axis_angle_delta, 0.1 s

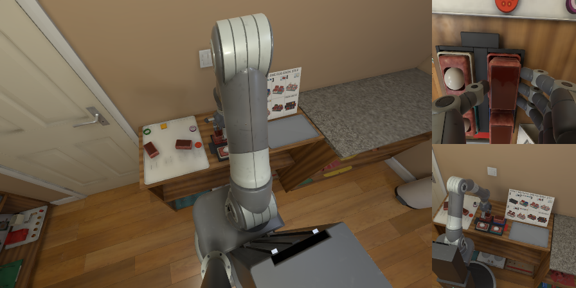R 509 -92 76, 0 0 -100, 100 -6 0, 49, tips 0 -37 176, 30 35 178, 0 35 178, -30 35 178. Base. Camera 6 133 789, 51 -19 -84, -34 -94 0

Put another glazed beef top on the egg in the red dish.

position: 0.0 0.0 0.0; gripper: 3.5; thumb: 0.0 0.2 0.0; index: 0.0 -0.1 0.0; middle: 0.0 -0.1 0.0; ring: 0.0 -0.1 0.0
base: 0.0 0.0 0.0
